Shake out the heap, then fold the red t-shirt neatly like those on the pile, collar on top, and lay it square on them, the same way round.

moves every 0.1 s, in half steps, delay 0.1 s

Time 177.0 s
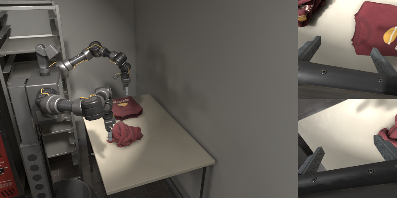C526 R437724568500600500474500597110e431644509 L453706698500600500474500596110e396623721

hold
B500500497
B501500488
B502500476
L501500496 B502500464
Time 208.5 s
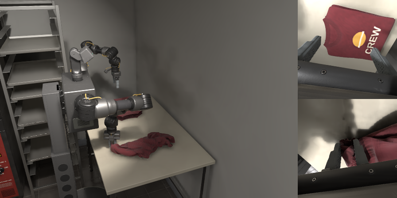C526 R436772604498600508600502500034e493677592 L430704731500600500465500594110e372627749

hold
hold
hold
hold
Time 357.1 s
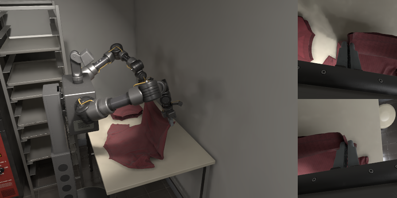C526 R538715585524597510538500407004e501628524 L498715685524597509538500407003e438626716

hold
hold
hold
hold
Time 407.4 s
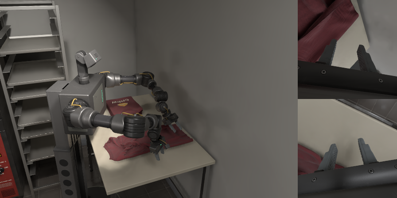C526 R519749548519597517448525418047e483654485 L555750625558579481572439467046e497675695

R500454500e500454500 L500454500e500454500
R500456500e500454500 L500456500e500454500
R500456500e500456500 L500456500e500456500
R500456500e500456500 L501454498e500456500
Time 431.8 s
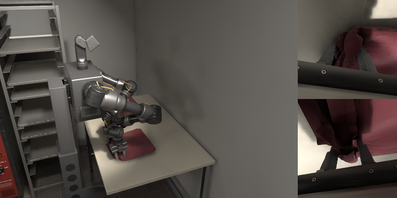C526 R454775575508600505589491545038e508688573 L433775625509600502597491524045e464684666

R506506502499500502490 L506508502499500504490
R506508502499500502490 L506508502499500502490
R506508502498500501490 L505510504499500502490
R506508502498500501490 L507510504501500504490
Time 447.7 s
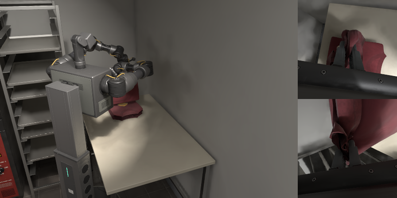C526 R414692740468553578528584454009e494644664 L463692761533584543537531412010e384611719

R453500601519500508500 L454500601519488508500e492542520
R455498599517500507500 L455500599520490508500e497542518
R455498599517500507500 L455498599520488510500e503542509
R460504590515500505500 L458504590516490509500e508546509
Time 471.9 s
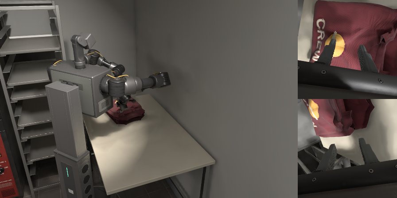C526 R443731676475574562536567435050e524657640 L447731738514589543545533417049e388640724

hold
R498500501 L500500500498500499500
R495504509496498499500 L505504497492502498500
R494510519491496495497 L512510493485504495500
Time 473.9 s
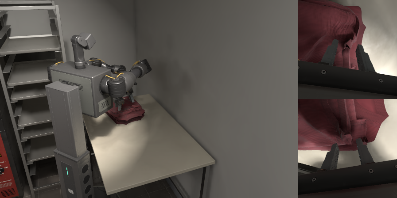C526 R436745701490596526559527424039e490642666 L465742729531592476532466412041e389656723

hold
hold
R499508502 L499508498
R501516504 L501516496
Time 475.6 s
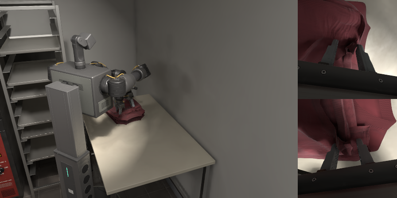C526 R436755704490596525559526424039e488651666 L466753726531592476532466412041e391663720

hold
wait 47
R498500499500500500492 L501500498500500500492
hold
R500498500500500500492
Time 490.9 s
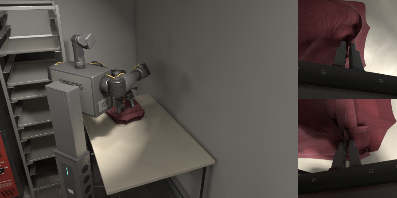C526 R436755704490596525559526424005e488650667 L466752726531592476532466412010e391663720

R500500500500500500504
hold
L500500500500500500505
hold
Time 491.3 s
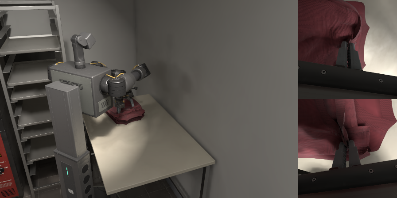C526 R436755704490596525559526424007e488650667 L466752725531592476532466412004e391662720

hold
R500500500500500500495 L500500500500500500495
hold
hold
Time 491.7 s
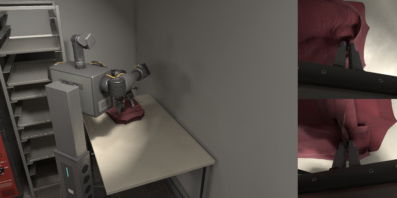C526 R436755704490596525559526424007e488650667 L466752726531592476532466412008e391662720

hold
hold
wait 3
R501494496502500501500 L501494496502500501500
R502488494504500501500 L504488493506498502500
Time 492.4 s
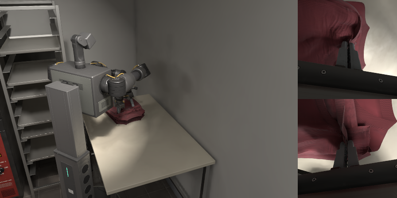C526 R436755704490596525559526424004e488650667 L466752726531592476532466412003e391662720

R505482491506500502500 L509482490507498504500
R507480490506500502500 L511480485509498505500
R510482486507500504500 L513482483511498505500
R511484485507500504500 L516486482513498504500
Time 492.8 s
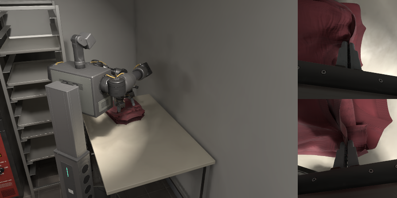C526 R437751702488595529559530425004e491648665 L468748723529594482534472410003e392660720

R511488485507500504500 L517492480513498504500
R511490485508500502500 L517494480511498505500
R512494481510500503500 L517496480511496505500
R514494481510500503500 L517496480511496505500
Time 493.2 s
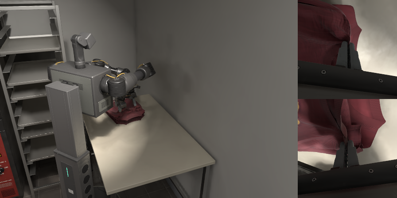C526 R439749699486593534558535426004e497647662 L471747719526596489536480409003e396657718

R514496481507500504500 L520498477511498504500
R514496481505500504500 L517500478510498503500
R511498485506500502500 L511500485507498504500
R507500490504500501500 L507500490
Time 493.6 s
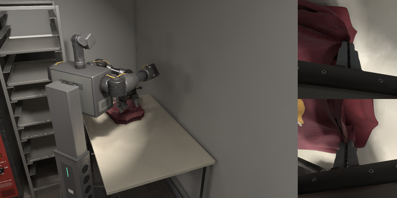C526 R442748694484590540557541429004e504648659 L475747714523597498539489409003e402656713

L504500495502500501500
hold
hold
hold
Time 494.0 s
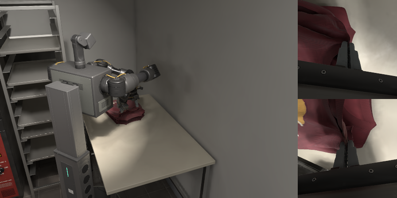C526 R443748694484590541557542429004e506649657 L476747713522597500539491408003e404656712

hold
hold
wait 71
R503502497506500502500e509500497 L503502497504500501500
R506504494509500505500e520514483 L506506494510498503500
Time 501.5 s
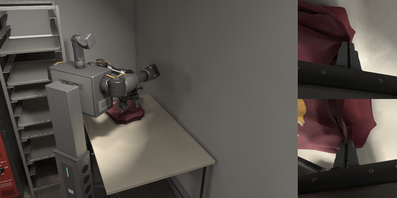C526 R443748694484590541557542429004e506649657 L476746713522597500539491408003e404656712

R507506490515500507500e544544465 L509512490513496506500
R510510486519500508500e558566449 L512516487515496507500
R512514487520500508500e558570440 L515516486517496507500
R512514489520500508500 L512516489519496508500
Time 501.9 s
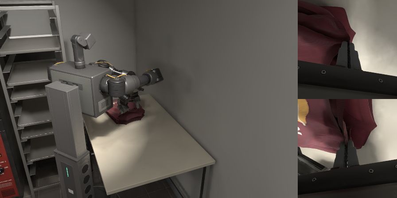C526 R444749692481586548555550433004e513657651 L477748712520598507541498409003e408657707

R508514488520500510500 L509518490519496508500
R507516490520500510500 L511518491517498505500
R507518492520500508500e535580421 L517518493518498503500e524542455
R509518492520500508500e528584416 L512520493515496505500e515562457
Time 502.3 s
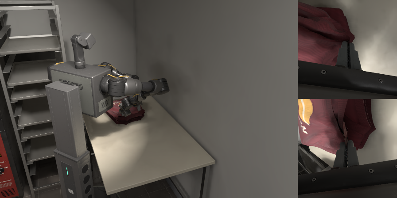C526 R447753689475576561551563442004e523670637 L480753709514597521543514411003e416659697

R508514494515500505500e518564434 L504518495511496505500e506560466
R505508497511500504500e507536462 L497512497507498504500e498546480
R500504500e503516484 L494506500503500503500e497526491
L495502503
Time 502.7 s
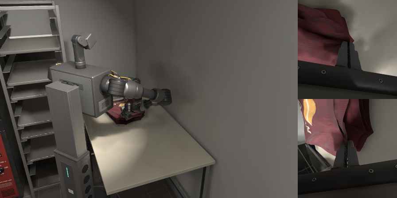C526 R448756688472567569549571450004e527683624 L482756708510595530544523413003e417671690

hold
hold
hold
hold
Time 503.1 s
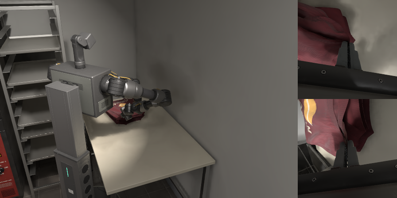C526 R448756688472567569548572450004e527684624 L481757708510595530544523413003e417672690

hold
hold
hold
hold
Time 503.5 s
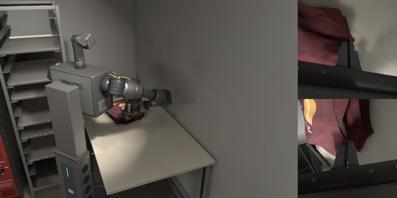C526 R448756688472567569548572450004e527684624 L481756708510595530544523413003e417672690

hold
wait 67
R500498500500500500514 L500498500500500500515
R500496500500500500526 L500496500500500500527
R500494500 L500494500
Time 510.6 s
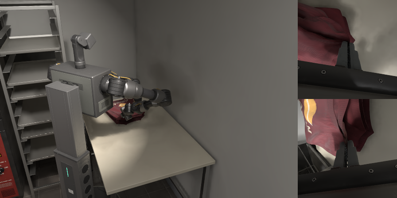C526 R448756688472567569548572450004e527683624 L481756708510595530544523413003e417672690

R498494499 L500494500
R498492499 L500494500
R501492498 L501492498
R506490494 L504486495e501502498
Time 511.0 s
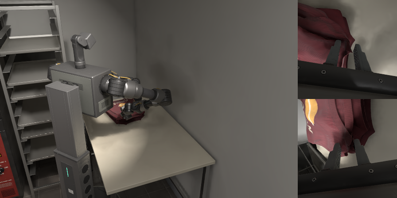C526 R448755688472567569548572450030e527683624 L482755708510595530544523413030e417671690

R509486484 L508482488e499508496
R515482473 L512476481501500498500e499510496
R519478466 L520470477499500496500e497514497
R519474464502500501500 L524468476499500491500e493514502
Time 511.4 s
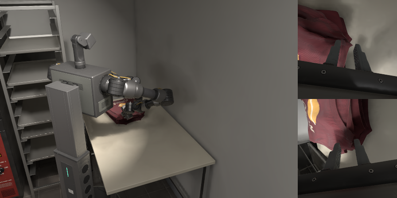C526 R450752684472567569548572450030e530681621 L484750705511595530544523413030e417672690

R517474465504500501500 L528470477500502487500e491508508
R515474465504500501500 L529470480500502485500e493500510
R514476467504500501500 L529472480500502485500
R510480474 L524480484500500487500
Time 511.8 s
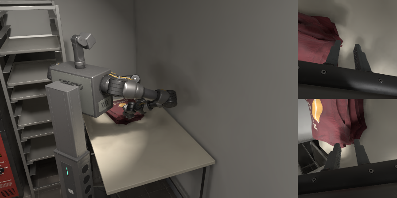C526 R454746676472565570548573452030e535679611 L490744701520593529545518413030e416674690

R505488483 L516488490
L507494496499500498500
R500498500
hold
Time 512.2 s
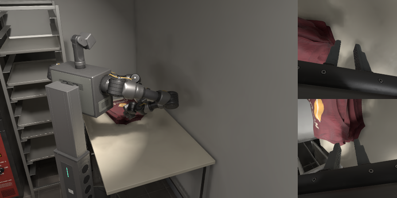C526 R456744673472565571548574452030e537679606 L493741698524593529546515413030e416673690

hold
hold
hold
R498510499498500499495 L501512502501502498496
R498522499496500499486 L503524503499502496487
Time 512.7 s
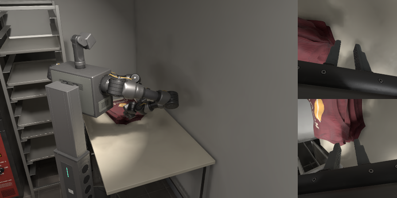C526 R456744673472564571548574452030e537679606 L493741698524593529546515412030e416674691

R496534499494500498500 L505534506498502493500
R496542499492500498482 L506540506497502491480
R497546497490500497500 L505546506497502489500
R498544499491500495494 L505546506497504489491
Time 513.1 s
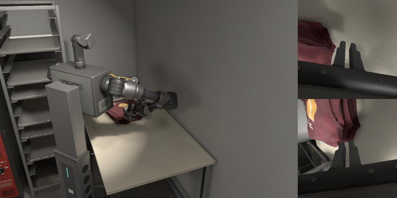C526 R455749673472567569548572450009e535681608 L494747699528592528545513412010e413678692

R498544499491500495500 L505544506497504489500
R496542501492500498500 L502544507499502491500
R495542503 L500544506500502494500
R494540506498500499500 L500546508
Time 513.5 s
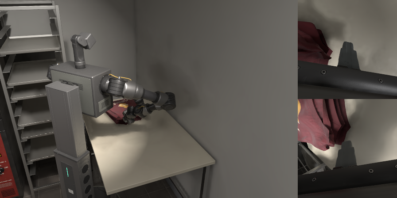C526 R454760673474572564550567445000e532684612 L495758701536590525544507411000e408685694

R492540512 L499546510
R491538516 L497542510
R492528512 L497532510
R496516507 L498520506
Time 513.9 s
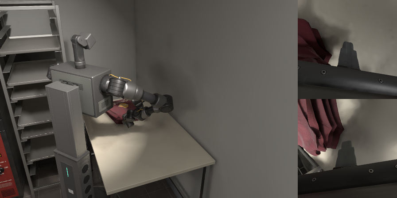C526 R453769675474573563550566444000e529690614 L495768703537589525544507410000e408689692

R499506504 L498508501
hold
hold
hold
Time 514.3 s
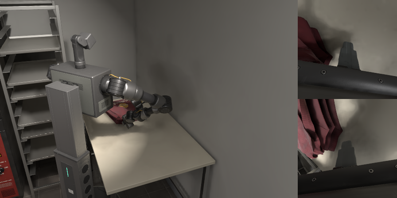C526 R452771676474573563550566444000e527691614 L494771704537589525544507410000e408690691

R497500503 L499500504
R496500507 L496500505
R493502510 L495500509
R491502514 L493500510
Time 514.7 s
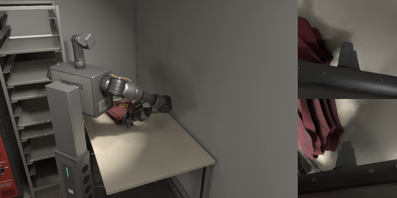C526 R452771677474573563550566444000e527691615 L494771704537589525544507410000e407690691

R489500515 L492500512
R489498515 L492500512
R489500515 L493498510
R491500516 L493498510
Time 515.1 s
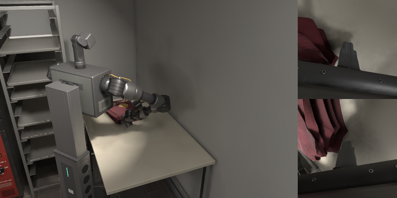C526 R450771681474573563550566444000e525692618 L492771707537589525544507410000e406690693

R491500514 L493500510
R490500514e490496520 L490500512
R489500515 L490500512
R489500515 L490500512
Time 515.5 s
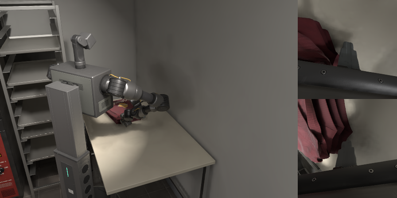C526 R448771684474573563550566444000e523692622 L491771709537589525544507410000e405690695

R487498515 L490500512
R489498515 L491500510
R489498515 L493500510
R489500515 L493500510
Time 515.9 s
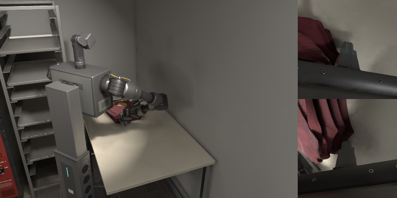C526 R446771687474573563550566444000e521692625 L489771711537589525544507410000e403690697

R492500512 L494500506
R496500507 L494500505
hold
hold
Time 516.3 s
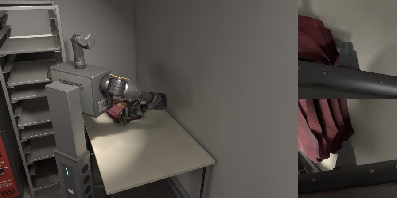C526 R444771689474573563551566444000e520692627 L488771713537589525544507410000e401690699

R499500502
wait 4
R497500503 L501488498
R496500507 L502474494500500500510
R493502510 L502458492500500500508
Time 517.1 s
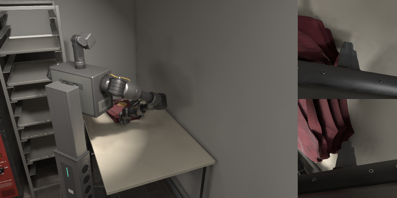C526 R444771689474573563550566444000e519692627 L488770713537589525544507410000e401689699

R492502512 L500448494500500500514
R492502512 L497444497
R492502512 L494444500500500500514
R492500512 L494446500
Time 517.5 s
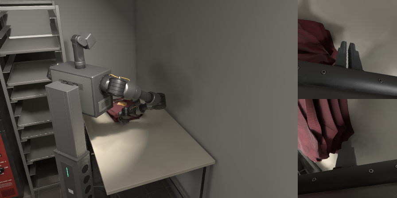C526 R442771692474573563550566444000e518692629 L488759711537589525544507410006e400686703

R492500512 L492446500498500501524
R491500514 L489446501
R491500514 L487446502499500502528
R491500516 L483448507496502505500
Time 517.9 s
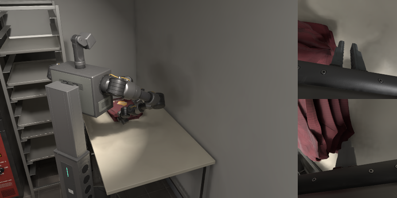C526 R441772694474573563550566444000e516693631 L486749711537589524544506410016e399681707

R491500516 L481452513493506510504
R491500514 L481456521492508512500
R492500512 L482458526493508510504e503450518
R492500512 L477462533491506510500e500444521
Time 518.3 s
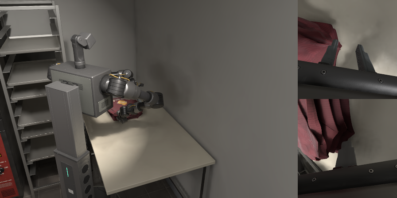C526 R439772697474573563550566444000e514693633 L483738714534592521541505409040e400673710

R492500512 L476466537493506510504e499444518
R492500512 L476470539493506510500e497444516
R494500513 L478472539493506508500e498448514
R495500509 L482480530494504506500e500462508
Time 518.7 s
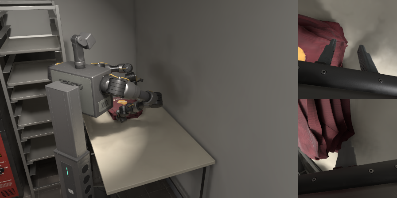C526 R437772700474573563550566444000e512693635 L478730722527595513535503406048e399662714

L488488517e498476506
L495494509499502502500e504486501
R499500502 L499498504500502500503e502498501
L500500500500500500500
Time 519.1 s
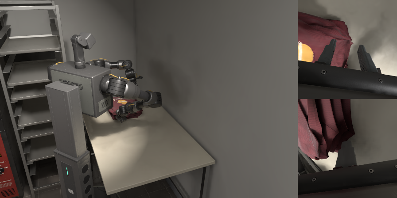C526 R437772701474573563550566444000e511693636 L475726727524597510533501406048e399656716

hold
L500500500
hold
hold
R506494487500500500510
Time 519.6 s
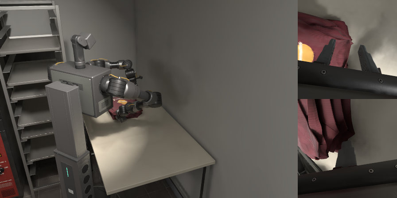C526 R437772701474573563550566444000e511693636 L475726727524597510533501406051e399656716

R515488471500500500516e521490486
R524478455e534482477
R528468448500500500522
R528458448
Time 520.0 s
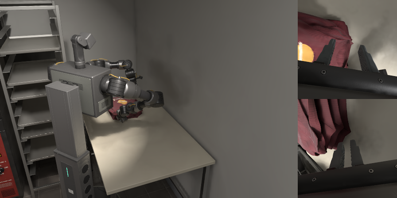C526 R439770697474573563550566444014e516691633 L475726727524597510533501406051e399656716

R527452454500500500512
R526450458
R527448460498502499509
R527448458496504501500e534452483
